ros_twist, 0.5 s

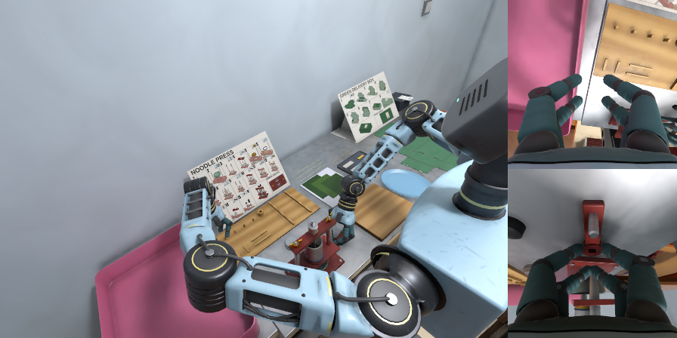R 355 -24 24, -14 53 -84, -97 -22 2, 22, tips 19 -19 130, 19 19 130, -19 3 129, -19 -7 129. L 564 330 175, 0 0 -100, 18 -98 0, 28, tips 18 22 131, 19 -22 131, -19 -23 131, -19 23 131. Base. Camera 11 429 832, 70 -37 -61, -57 -80 -17

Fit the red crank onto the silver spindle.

right_twist: {linear: {x: 0.000, y: 0.000, z: 0.063}, angular: {x: 0.00, y: 0.00, z: 0.00}}
right_gripper: {position: 0.007}
right_thumb: {thumb_x: 0.000, thumb_y: -0.003, thumb_z: 0.001}
right_index: {index_x: 0.000, index_y: 0.006, index_z: 0.004}
right_middle: {middle_x: 0.000, middle_y: 0.006, middle_z: 0.005}
right_ring: {ring_x: 0.000, ring_y: -0.005, ring_z: 0.006}
left_twist: {linear: {x: 0.000, y: 0.000, z: 0.000}, angular: {x: 0.00, y: 0.00, z: 0.00}}
left_gripper: {position: 0.029}
left_thumb: {thumb_x: 0.000, thumb_y: 0.000, thumb_z: 0.000}
left_index: {index_x: 0.000, index_y: 0.000, index_z: 0.000}
left_middle: {middle_x: 0.000, middle_y: 0.000, middle_z: 0.000}
left_ring: {ring_x: 0.000, ring_y: 0.000, ring_z: 0.000}
cmd_vel: {linear: {x: 0.000, y: 0.000}, angular: {z: 0.000}}
